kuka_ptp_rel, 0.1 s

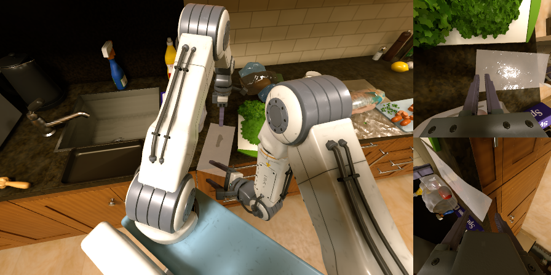R joints -50 56 139 157 73 -61, 493 212 5, 21 84 -50, -66 -26 -70, 60. L joints 18 49 88 5 56 100, 711 304 29, -18 -13 -98, -84 -49 22, 12. Torso joints 773. Camera 223 44 599, 52 36 -78, 57 -82 0

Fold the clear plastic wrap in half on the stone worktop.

L: PTP_REL {A1 0.78, A2 2.49, A3 -4.38, A4 0.96, A5 5.01, A6 1.25}
L: GRIP(7.4)
